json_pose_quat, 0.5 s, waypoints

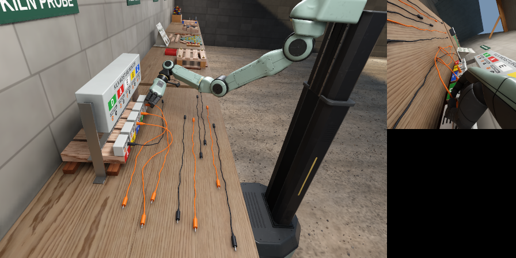R 748 -153 69, 48 17 -86, -3 98 18, 0, tips 22 46 127, 25 65 129, 8 52 81, -14 49 73. Base. Camera 535 939 622, -3 -85 -53, -100 0 6
{"arm": {"position": [0.748, -0.153, 0.069], "rotation": [0.246, 0.007, 0.965, 0.091], "gripper": 0.000, "thumb": [0.022, 0.046, 0.127], "index": [0.025, 0.065, 0.129], "middle": [0.008, 0.052, 0.081], "ring": [-0.014, 0.049, 0.073]}, "base": [0.000, 0.000, 0.000]}

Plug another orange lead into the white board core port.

{"arm": {"position": [0.760, -0.152, 0.070], "rotation": [0.244, 0.010, 0.966, 0.091], "gripper": 0.001, "thumb": [0.024, 0.058, 0.121], "index": [0.027, 0.053, 0.123], "middle": [0.008, 0.053, 0.076], "ring": [-0.014, 0.051, 0.068]}, "base": [0.000, 0.000, -0.001]}
